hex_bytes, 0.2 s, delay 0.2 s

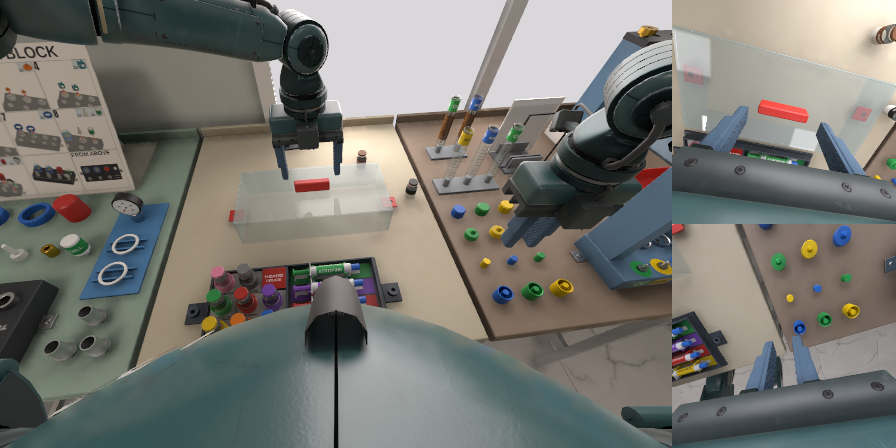R 264 317 224, 0 100 0, 100 0 1, 22. L -47 340 397, 0 100 0, 99 0 12, 87. Base. Head 0 52. Camera 1313, 0 79 62, 100 0 0

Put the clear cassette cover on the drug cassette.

800800800800800800CD48027FC87D800800800459800800800800800
